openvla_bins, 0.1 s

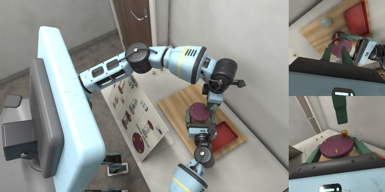R 256 76 798, 9 -79 60, 99 3 -12, 95. L 280 26 744, 9 50 86, -21 86 -47, 30. Base. Camera 886, -10 -49 -86

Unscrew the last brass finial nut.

128 128 128 128 128 128 195 129 130 131 128 129 128 70 128 128 128
